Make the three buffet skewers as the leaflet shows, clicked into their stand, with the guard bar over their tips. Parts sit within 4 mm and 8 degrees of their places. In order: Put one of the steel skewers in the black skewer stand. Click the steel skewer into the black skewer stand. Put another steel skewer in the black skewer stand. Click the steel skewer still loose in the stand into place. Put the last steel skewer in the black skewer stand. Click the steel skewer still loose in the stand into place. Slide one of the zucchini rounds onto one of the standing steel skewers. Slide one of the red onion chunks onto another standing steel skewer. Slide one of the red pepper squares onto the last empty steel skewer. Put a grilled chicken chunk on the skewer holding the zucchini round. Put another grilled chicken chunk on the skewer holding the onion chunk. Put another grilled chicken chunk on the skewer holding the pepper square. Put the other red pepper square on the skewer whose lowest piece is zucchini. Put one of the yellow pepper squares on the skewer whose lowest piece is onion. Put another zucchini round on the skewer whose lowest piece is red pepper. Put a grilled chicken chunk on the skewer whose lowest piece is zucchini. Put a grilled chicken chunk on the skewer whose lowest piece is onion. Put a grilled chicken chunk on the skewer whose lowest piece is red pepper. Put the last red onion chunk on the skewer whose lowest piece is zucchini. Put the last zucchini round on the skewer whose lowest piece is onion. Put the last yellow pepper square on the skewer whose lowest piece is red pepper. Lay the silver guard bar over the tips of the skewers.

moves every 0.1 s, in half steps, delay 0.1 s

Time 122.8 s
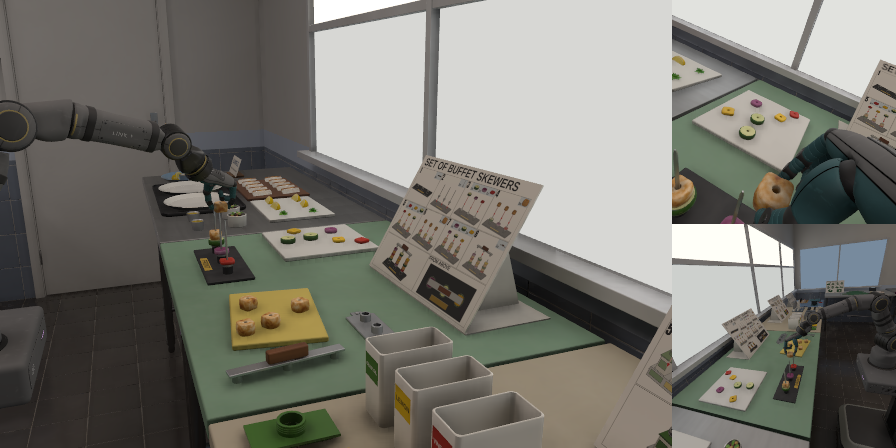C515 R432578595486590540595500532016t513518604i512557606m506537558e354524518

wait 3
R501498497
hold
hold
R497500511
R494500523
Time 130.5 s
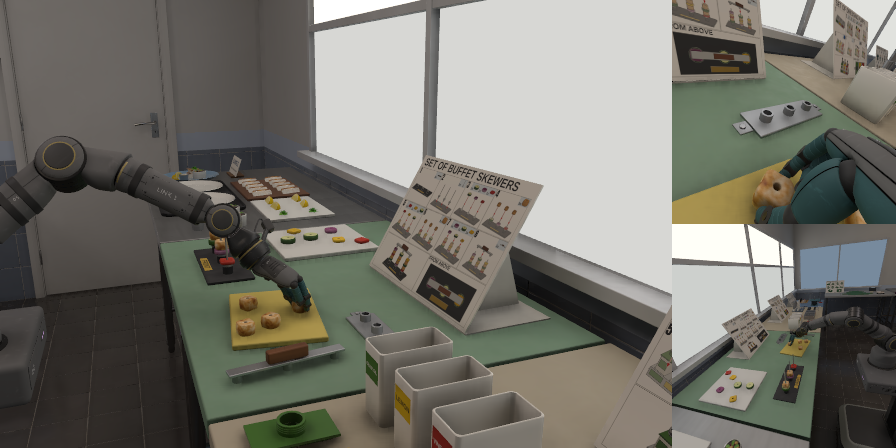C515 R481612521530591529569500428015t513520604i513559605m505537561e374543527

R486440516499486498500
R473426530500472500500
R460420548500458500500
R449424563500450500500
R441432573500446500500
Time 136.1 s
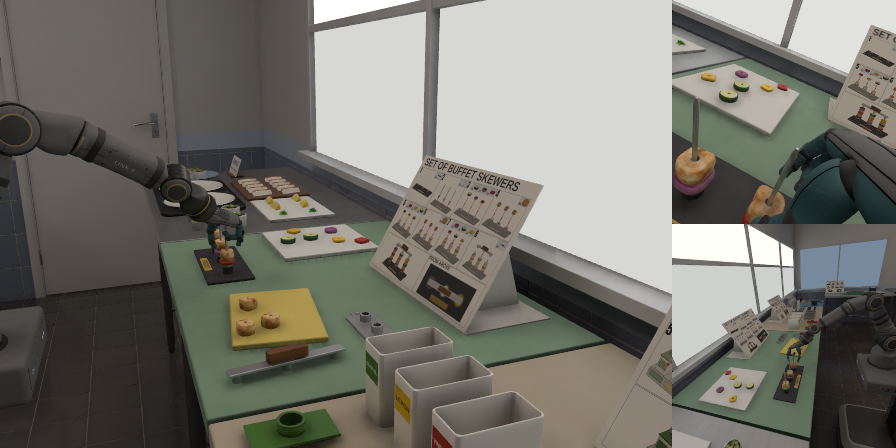C515 R437596581489591541596500528028t512511605i512568605m505536562e359524513

R505388497500546500500
R517390493500550500500
R540408490500552500500
R561432486500550500500
R581468483500550500500
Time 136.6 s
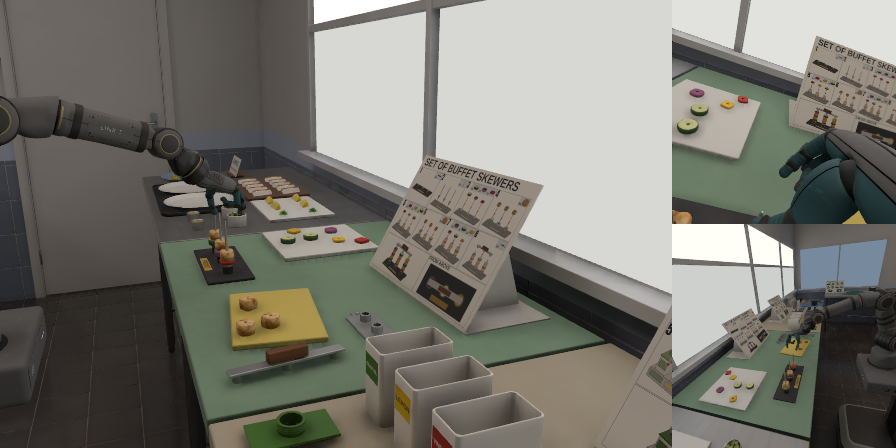C515 R440577581501591542600500499028t512511605i512568605m505536562e349521516

R590500482502550499500
R592530481501550497500
R587554482499550498500
R576572485499550498500
R563584487500550500500
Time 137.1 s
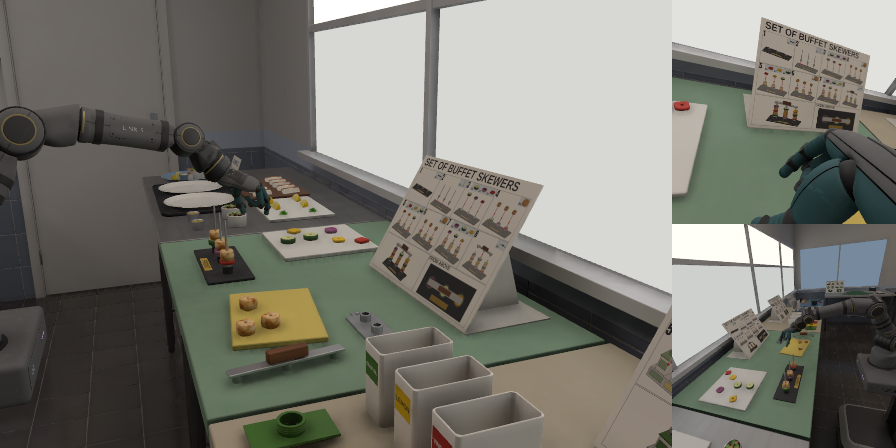C515 R456579577514591540595500467028t512511605i512568605m505536562e355528526

R545594492502550499500
R530596493501546497500
R518584495499536498500
R510566497499522498500
R505542497
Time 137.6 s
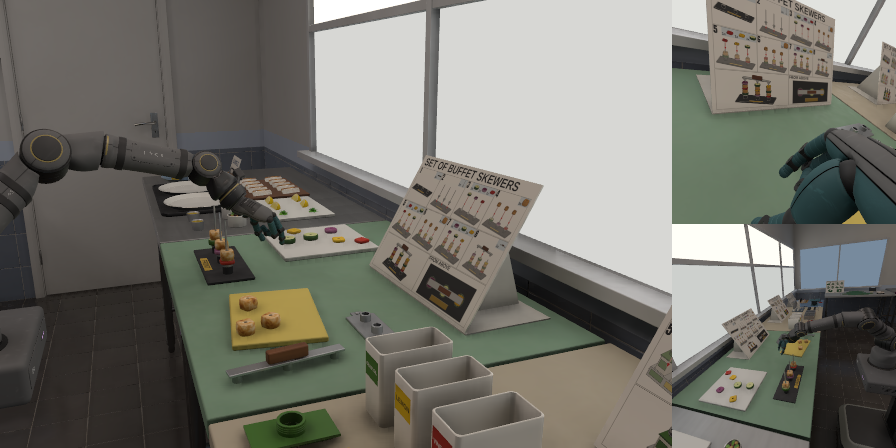C515 R464595576525591534581500442028t512511605i512568605m505536562e360540538

hold
hold
hold
hold
hold
B502502500
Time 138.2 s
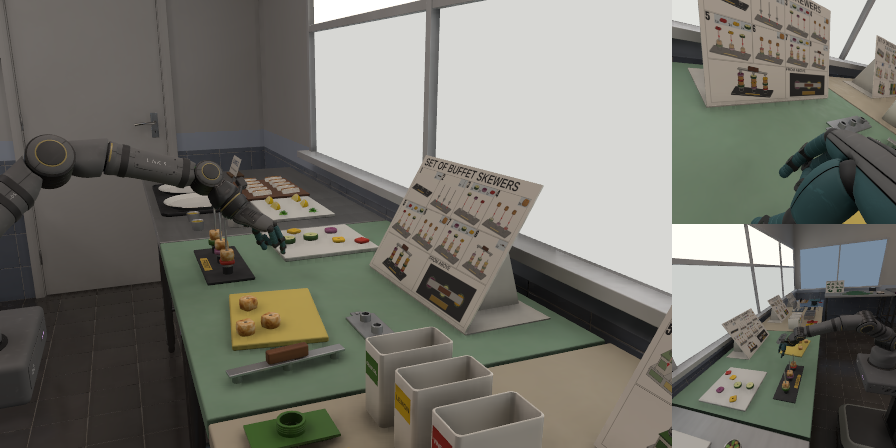C515 R464599576526591533579500439028t512511605i512568605m505536562e361543540

B509506500
B518513500
B529521500
B538528499
B546533499
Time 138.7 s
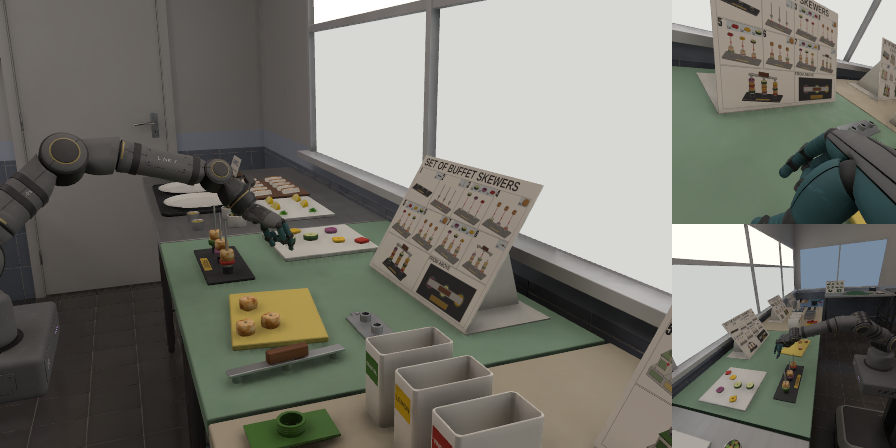C515 R470599584526591534579500439028t512511605i512568605m505536562e365543546

B551537499
B555540500
B557541499
R500500500 B558541499
B556540499
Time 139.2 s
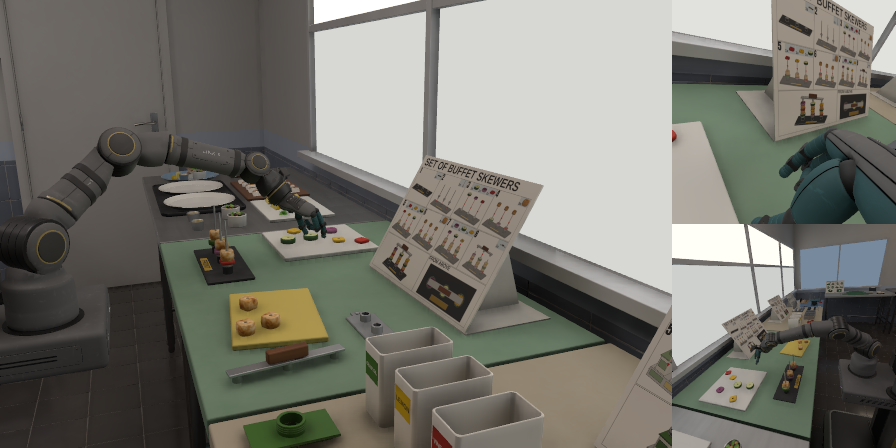C515 R489600610526591533579500439028t512511605i512568605m505536562e383543572

B552537500
B545533500
B538527499
B529521499
B520514500
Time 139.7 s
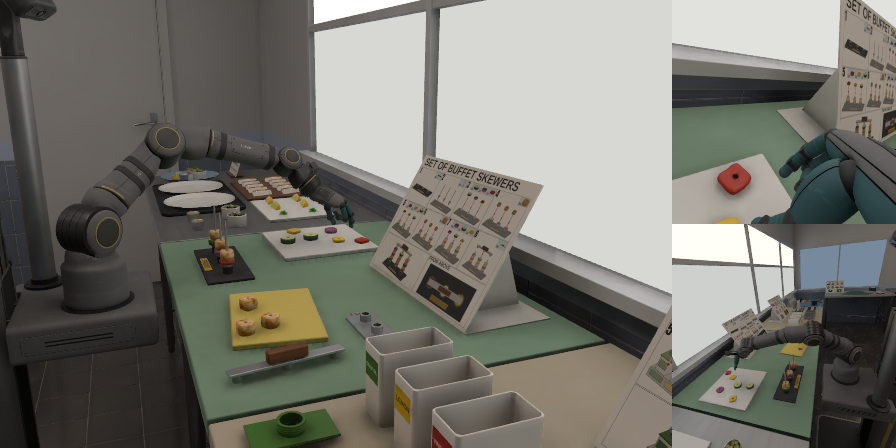C515 R506600634526591533579500439028t512511605i512568605m505536562e401543596

hold
hold
hold
hold
hold
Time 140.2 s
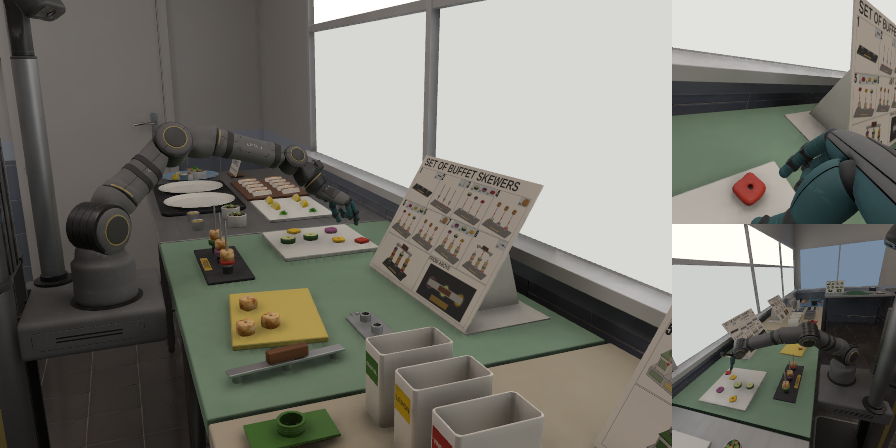C515 R508599637526591533579500439028t512511605i512568605m505536562e404543601

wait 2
R505500497500504500500
R512504496500508500500
R522508495500516500500
R529512496500524500500
R534518496500530500500
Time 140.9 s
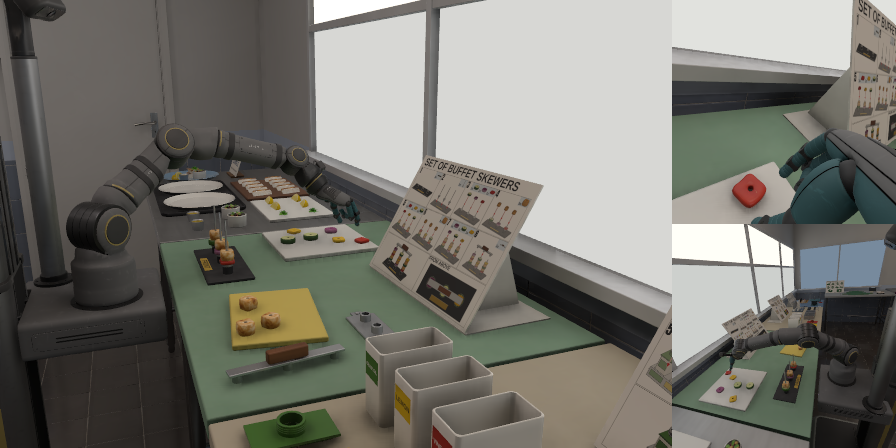C515 R509600637527591532577500436028t512511605i512568605m505536562e405545602

R531524495500534500500
R523526497502528499500
R512524498500522500500
R506516499
hold
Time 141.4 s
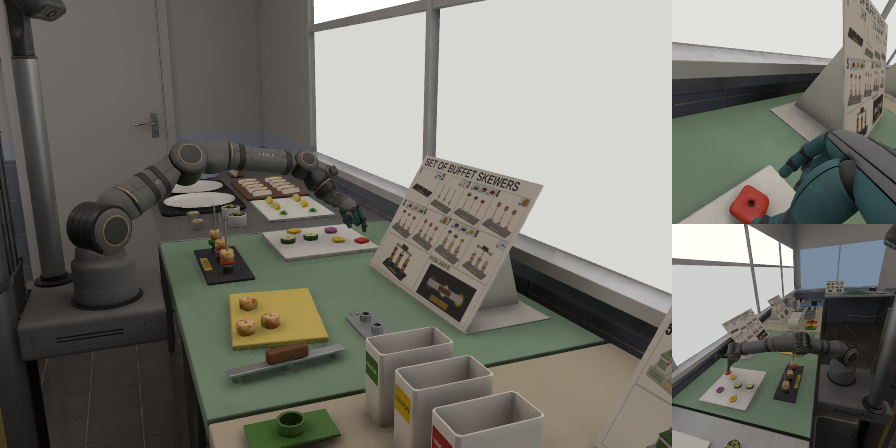C515 R515604636532591527564500423028t512511605i512568605m505536562e412555604

hold
hold
hold
R504510503502500499500
R509520504
R513532507503500501500
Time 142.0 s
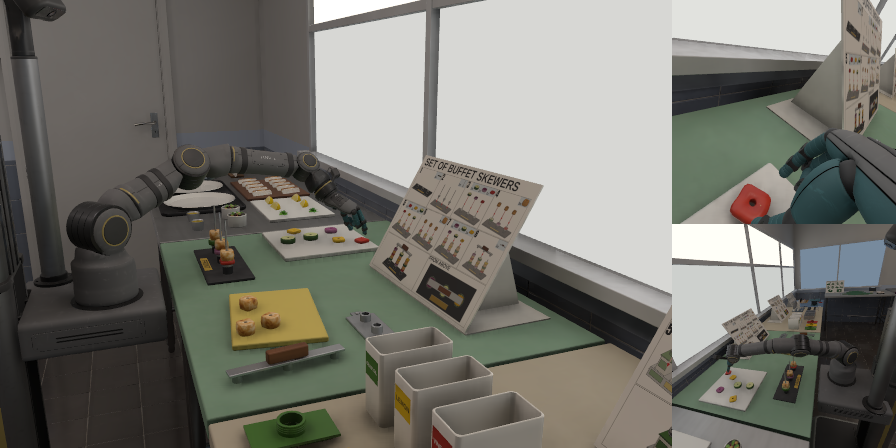C515 R515605636533591526562500422028t512511605i512568605m505536562e413557604

R514536509
R512532510
R510526506t500503500i500497500
R507518505t500506500i500495500
Ri500495500
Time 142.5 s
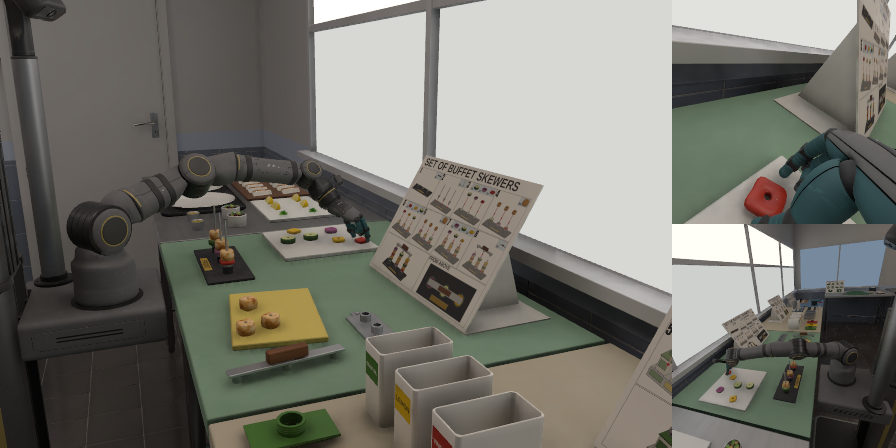C515 R517611638533591527562501422027t512512605i512567605m505536562e416563604

Rt500505500i500495500
Rt500505500i500495500
Rt500501500i500499500
Rt500505499i500496499m500500499
Rm500500498
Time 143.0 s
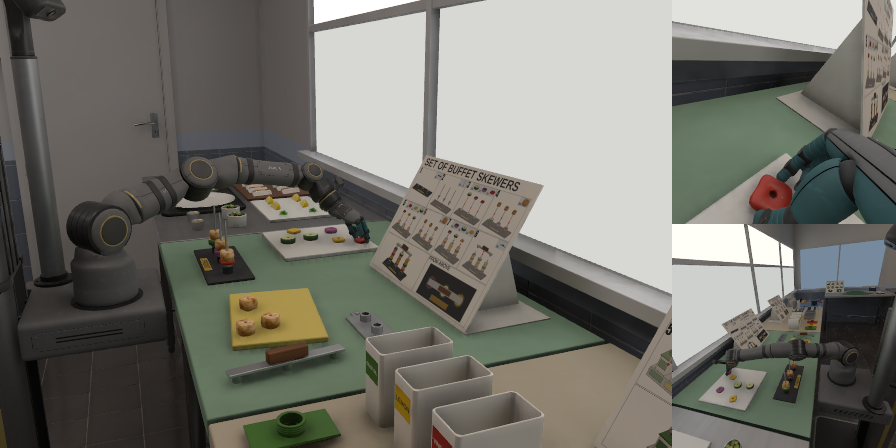C515 R517612638533591527562501422019t513517605i512561605m505536562e417564604

Rt500505499i501495499m500500497
R501498497m500500497
R501484497
R499466498500498500500m500500498
R494448497500488500500
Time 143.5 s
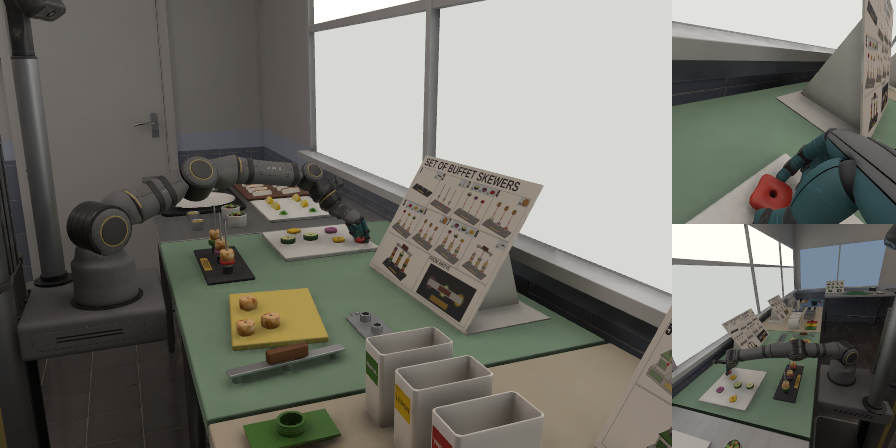C515 R518612638533591527562501422018t513518605i513560605m505536559e417564604

R488436495500474500500
R480436492500460500500
R473440491500452500500
R466446491500448500500
R460452492500446500500
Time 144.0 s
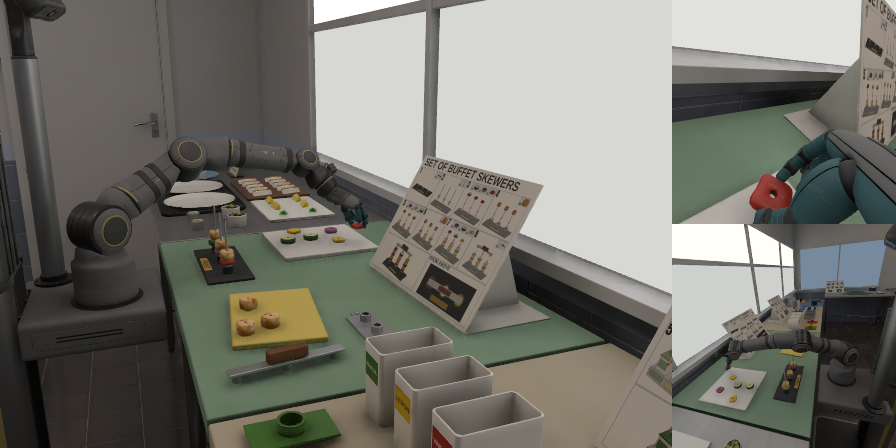C515 R515601637527591532576501435018t513518604i513560605m505536558e412552602

R456456489500446500500
R453460488500446500500
R451466487500446500500
R449468488500444500500
R447470489500444500500
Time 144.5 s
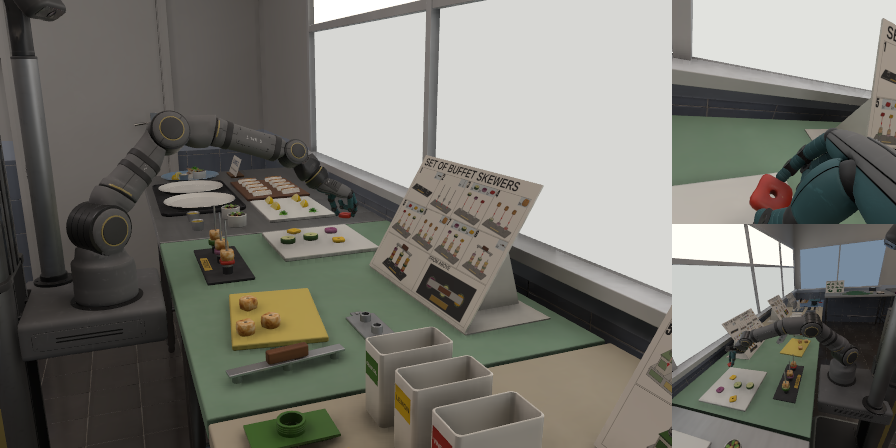C515 R506594636515591540594500465018t513518604i513560605m505536558e405536593

R445472490501444502500
R445474490501444502500
R445476490501444502500
R445476490500444500500
R445478490502444499500
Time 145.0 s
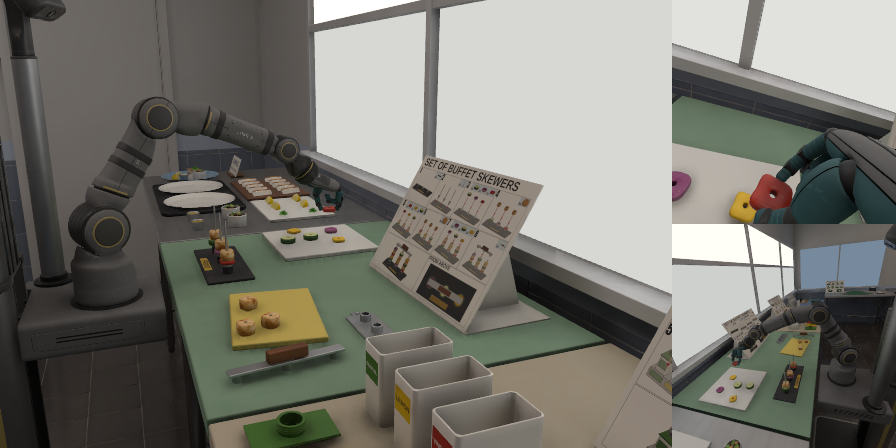C515 R495589634499591542600501499018t513518604i513560605m505536558e403526578

R443480489502444499500
R443482489500446500500
R443484489500444500500
R443486491500444500500
R443488491501444502500
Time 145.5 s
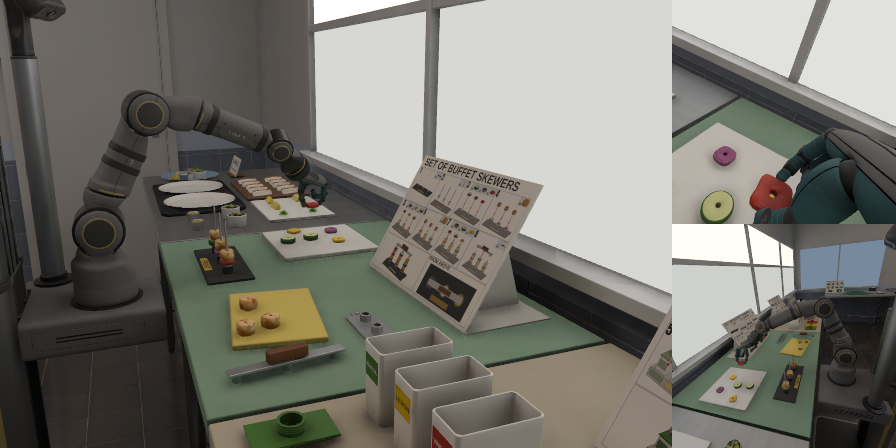C515 R484586633486591539594500534018t513518604i513560605m505536558e401522567

R443488491501444502500
R442488492501444502500
R441490490501444502500
R442490492501444502500t501505500i500496500
R441490490500444500500
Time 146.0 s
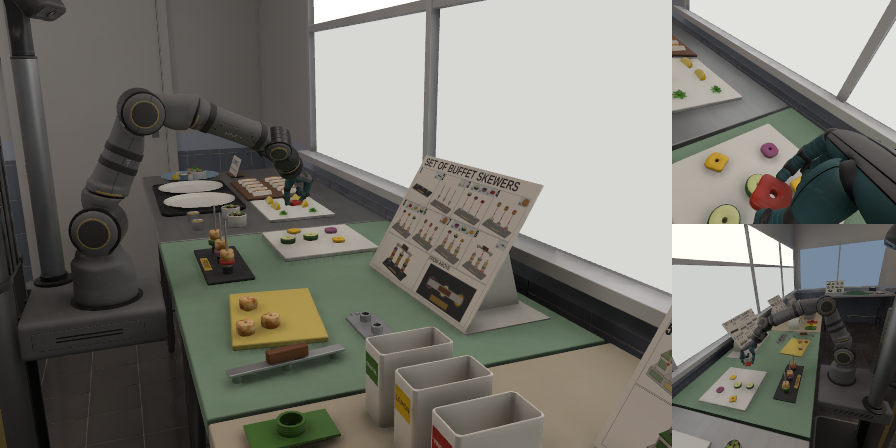C515 R473584631473591532576500565018t513518604i513560605m505536558e401521563

R442490492500446500500
R442492492500446500500
R441492490501446502500
R441494490501444502500
R441494490501444502500
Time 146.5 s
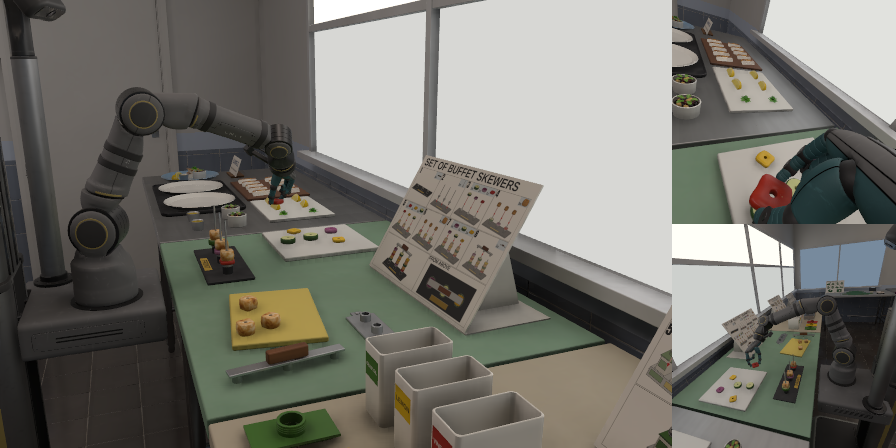C515 R461582629464591521550500587017t513519605i513561606m505536558e400521561

R442494492500444500500
R440494493498444501500
R440492493498444501500
R440492493499446503500
R439492491501446502500
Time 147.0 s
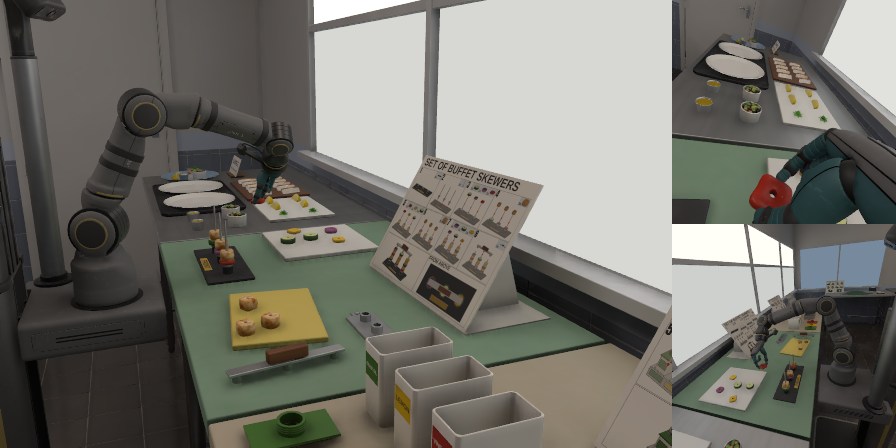C515 R450581628459591506516501599017t513519605i513561606m505536558e401521561

R437492492501446502500
R439494491500444500500
R440494493500446500500
R442494492500448500500
R443494491498462501500
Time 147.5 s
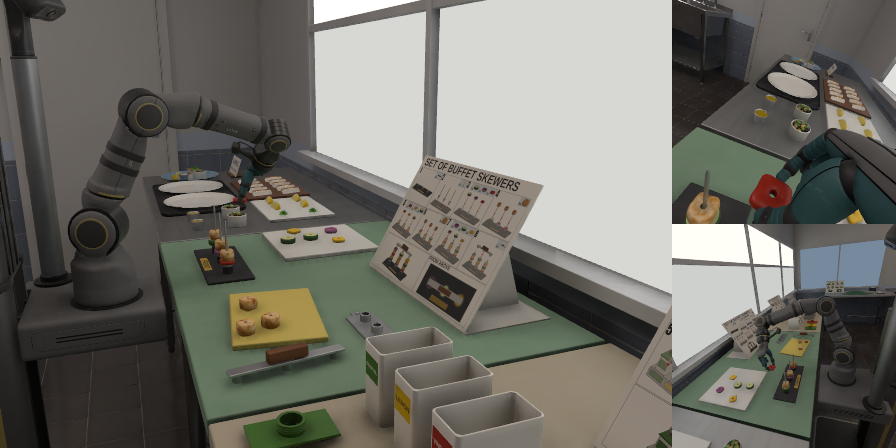C515 R438580626459591492481500598017t513519605i513561606m505536558e402522562

R446494492
R461494493
R475496495500496500500
hold
hold
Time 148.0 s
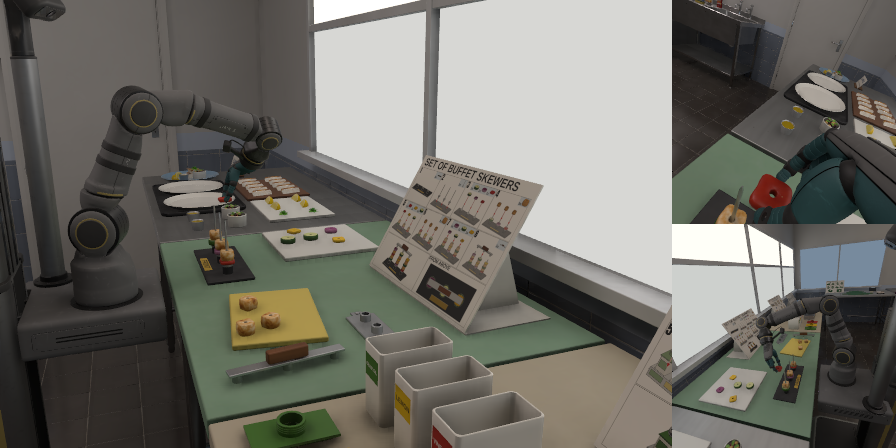C515 R430579625460591486468501595017t513519605i513561606m505536558e399520563

hold
R502500499
R499500498
R490500494
R477500491
R468500487
R466502486
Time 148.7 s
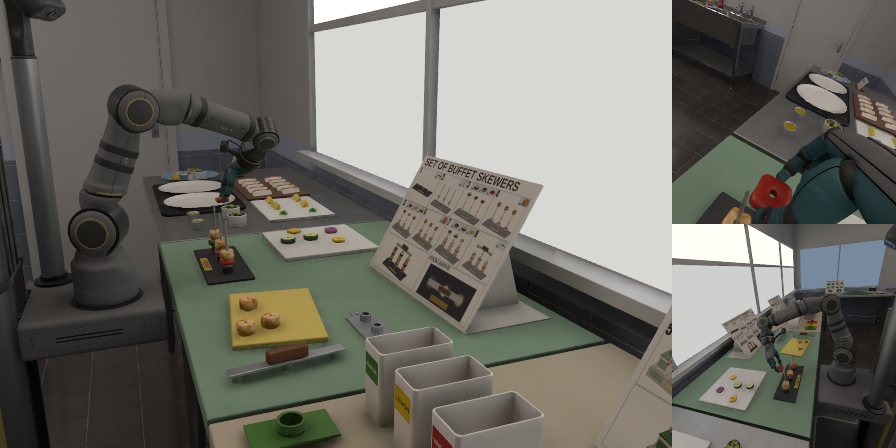C515 R428580624461591486468501595017t513519605i513561606m505536558e397520562

R473504487
R482506491
R491510496
R496516497t500504499
R499526498
